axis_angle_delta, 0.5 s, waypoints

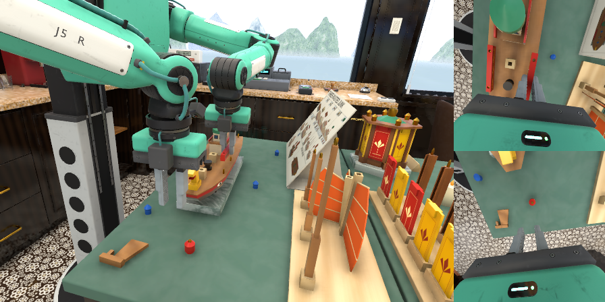R 403 -377 948, 0 0 -100, 100 3 0, 23. L 431 -88 943, 0 21 -98, 100 3 0, 11. Base. Camera 586 -742 1200, -22 91 -36, 97 25 4

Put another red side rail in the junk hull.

right position: 0.0 0.0 0.0; rotation: -0.99 -0.05 0.10 0.1
left position: 0.1 0.0 -1.4; rotation: -0.04 -0.96 0.28 0.8; gripper: 0.0
base: 0.0 0.0 0.0
